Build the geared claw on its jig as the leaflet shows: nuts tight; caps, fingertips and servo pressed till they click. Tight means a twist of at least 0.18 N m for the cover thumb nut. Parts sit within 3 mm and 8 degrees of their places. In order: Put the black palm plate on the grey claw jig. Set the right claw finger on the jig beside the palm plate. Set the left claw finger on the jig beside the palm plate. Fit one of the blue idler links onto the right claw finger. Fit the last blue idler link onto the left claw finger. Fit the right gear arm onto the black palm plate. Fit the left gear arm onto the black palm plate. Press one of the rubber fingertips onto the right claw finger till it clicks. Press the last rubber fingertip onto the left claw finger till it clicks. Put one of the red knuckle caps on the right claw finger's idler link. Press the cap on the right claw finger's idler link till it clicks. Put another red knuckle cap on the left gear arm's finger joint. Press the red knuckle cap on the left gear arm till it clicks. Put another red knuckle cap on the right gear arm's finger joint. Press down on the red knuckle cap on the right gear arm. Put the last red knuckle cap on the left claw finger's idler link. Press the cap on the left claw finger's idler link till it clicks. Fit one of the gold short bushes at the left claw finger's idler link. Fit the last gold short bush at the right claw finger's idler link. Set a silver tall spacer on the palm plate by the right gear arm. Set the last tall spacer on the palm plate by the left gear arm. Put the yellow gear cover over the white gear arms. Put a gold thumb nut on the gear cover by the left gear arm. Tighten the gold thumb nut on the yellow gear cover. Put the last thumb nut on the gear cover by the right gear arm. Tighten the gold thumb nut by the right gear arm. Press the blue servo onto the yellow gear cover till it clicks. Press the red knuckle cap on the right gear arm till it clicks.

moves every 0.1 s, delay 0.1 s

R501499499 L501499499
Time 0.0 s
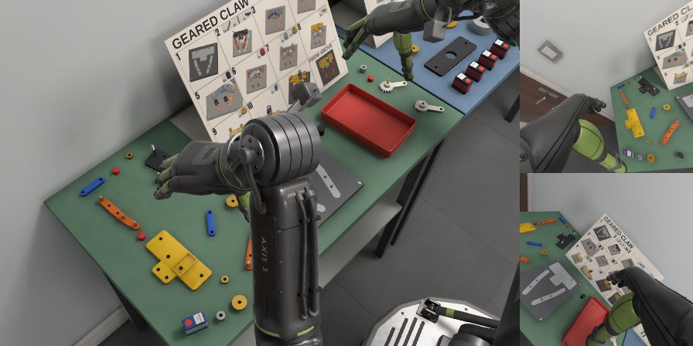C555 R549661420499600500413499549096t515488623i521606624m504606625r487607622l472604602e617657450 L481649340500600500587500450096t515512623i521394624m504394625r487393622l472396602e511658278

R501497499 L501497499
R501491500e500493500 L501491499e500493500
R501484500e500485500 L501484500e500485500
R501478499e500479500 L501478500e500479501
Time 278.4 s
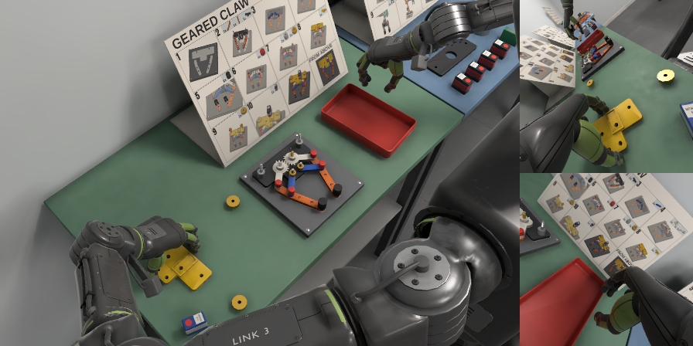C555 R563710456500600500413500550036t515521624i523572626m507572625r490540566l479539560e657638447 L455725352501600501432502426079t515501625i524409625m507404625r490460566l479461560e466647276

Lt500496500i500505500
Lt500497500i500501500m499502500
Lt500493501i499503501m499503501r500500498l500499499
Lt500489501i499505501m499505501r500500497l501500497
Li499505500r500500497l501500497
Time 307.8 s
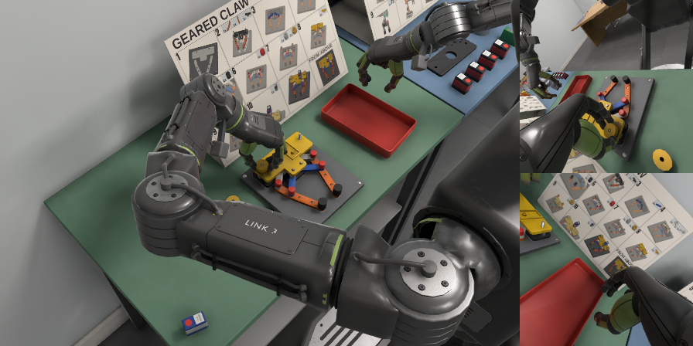C555 R563710456500600500413500549036t515521624i523572626m507572625r490540566l479539560e657637447 L498712401500600501400500497018t515473624i524439625m506441624r490457556l478458551e470645332

L500500497499548500500m500504499
L500500497499549500500e526496536
L500499497499548500500
L499499497499542500500e520494524
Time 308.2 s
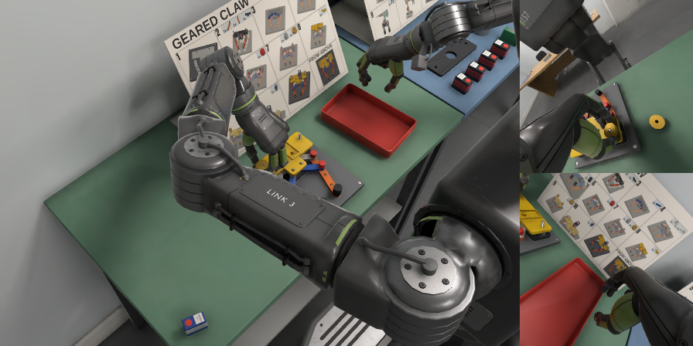C555 R563710456500600500413500549036t515521624i523572626m507572625r490540566l479539560e656637447 L498712401500600501424500565019t515473624i524439625m506440625r490457556l478458551e479644348

L499499498499534501500
L500499498499520501500
Lt501483495m500504498
Lt501485496i498510496m500503499
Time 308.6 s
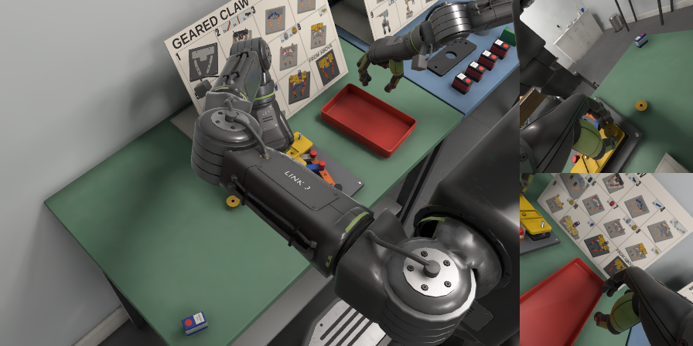C555 R563710456500600500413500550036t515521624i523572626m507572625r490540566l479539560e657637447 L498712400500600500464500593019t515473624i524438625m506440625r490457556l478458551e485642355

Lt501486497i498510497m500502500
Lt501489498i498508498
L500499498t500496499i499503499m500501499
L500499498500499500500t500501500i500499500m500499500
L500498499500490500500t500502500i500497500m500497500
L500498499500477500500t500504500i500495500m500495500
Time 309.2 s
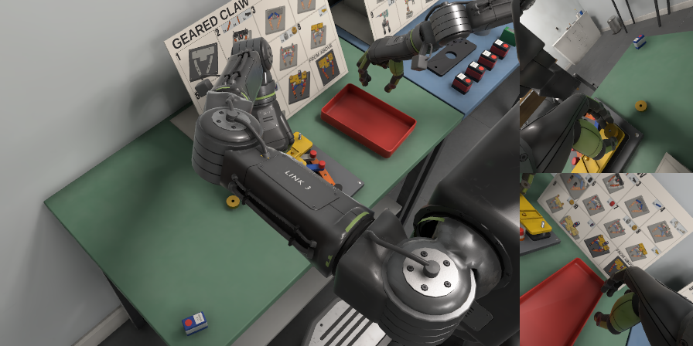C555 R563710456500600500413500549036t515521624i523572626m507572625r490540566l479539560e657637447 L498712400500600500462500592022t515475624i524437626m506439625r490457556l478458551e485643355

L500499499500466501500t500505500i500492500m500491500r500501502l500501501e488502485
L500499499501459501500t500503500i500494500r500502506l500502505
L500499499501456500500t500499500i500497500r500501504l500501504
L501499499500455499500r500503504l500500504e478501469
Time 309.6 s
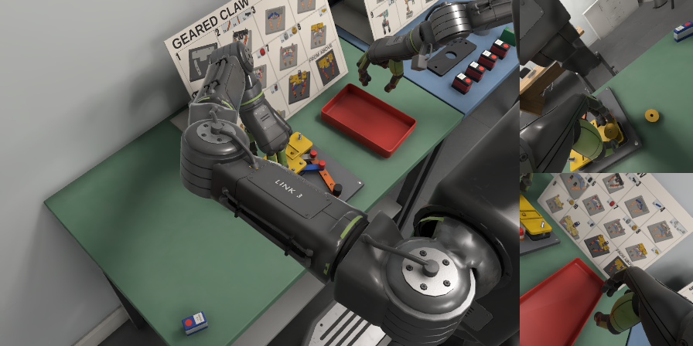C555 R563710456500600500413500549036t515521624i523572626m507572625r490540566l479539560e656637447 L498712400499600500420499560034t515479624i524430626m506430625r490459560l478460554e477644346

L501499500500456500500r500502504l501501504
L501499500501455500500t500499500l501501504e479497465
L501499500501455500500t500499500
L500499499501456500500r500499502
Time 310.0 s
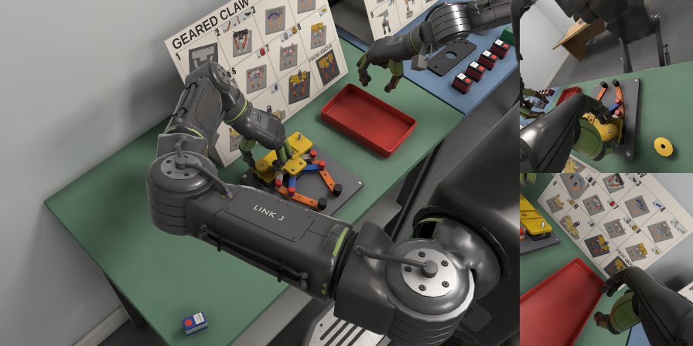C555 R563710456500600500413499550036t515521624i523572626m507572625r490540566l479539560e657637447 L498712401500600499400500495033t515478624i524430626m506429625r490461564l479461558e469643331

L500499499501456500500l500500501e487489468
Re499502500 L499499499501457500500
L499498500501461501500
L500499499500464500500e498472492
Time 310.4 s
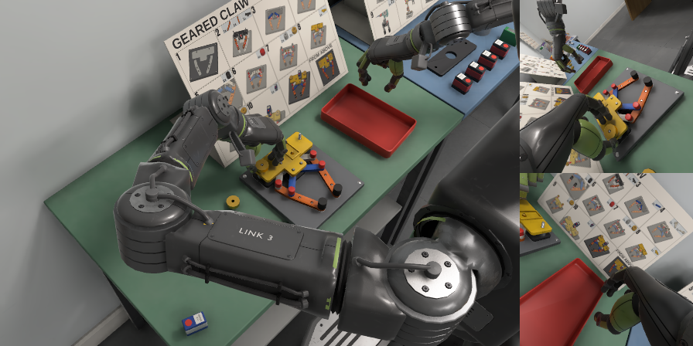C555 R562710456499600500413499549036t515521624i523572626m507572625r490540566l479539560e657637447 L498712401500600500419499441033t515477624i524430626m506429625r490460566l479461560e465638320

L500497500501470500500
L500499499501477500500
L500499499500481500500e510463515
L499499499500483500500e512466517
